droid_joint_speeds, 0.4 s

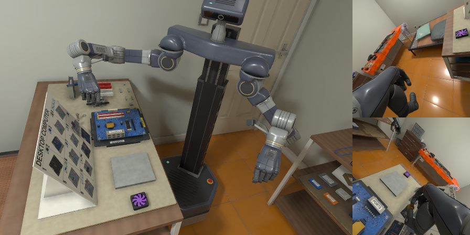R joints 76 83 -68 81 111 -88 -53, 462 -370 241, 1 2 -100, 52 86 3, 4, tips 18 33 106, 18 59 108, 7 44 63, -10 42 56, -22 41 51. L joints 82 55 -62 116 55 -91 13, 433 349 182, 0 0 -100, -100 1 0, 10, tips 18 -29 107, 17 -64 108, 6 -44 74, -10 -40 66, -22 -39 59. Torso joints 542. Base. Camera 1072 225 797, -77 -27 -58, -42 90 14

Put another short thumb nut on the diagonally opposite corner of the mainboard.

[0.06, -0.32, -0.24, 0.06, -0.22, 0.20, -0.21, 1.00, 0.000, 0.000, 0.000, 0.000, 0.000, 0.000, 0.000, 0.000, 0.000, 0.000, 0.000, 0.000, 0.000, 0.000, 0.000, 0.00, 0.00, 0.00, 0.00, 0.00, 0.00, 0.00, 0.90, 0.000, 0.000, 0.000, 0.000, 0.000, 0.000, 0.000, 0.000, 0.000, 0.000, 0.000, 0.000, 0.000, 0.000, 0.000, -0.001, 0.000, 0.000, 0.000]
